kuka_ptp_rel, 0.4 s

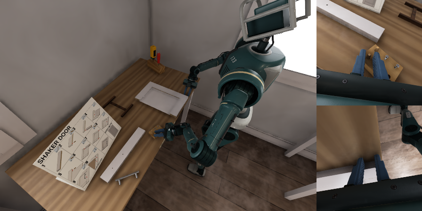R joints 26 42 -60 107 58 -64 -40, 350 -105 818, 1 42 -91, -100 1 0, 24. L joints 14 67 -75 113 -35 -66 -60, 381 371 841, 82 30 -49, 34 -94 1, 17. Torso joints 491. Base. Camera 137 825 1719, 30 -58 -75, -88 -48 2

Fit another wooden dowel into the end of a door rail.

L: PTP_REL {A1 0.17, A2 -0.33, A3 0.09, A4 -0.72, A5 0.06, A6 0.45, A7 0.03}
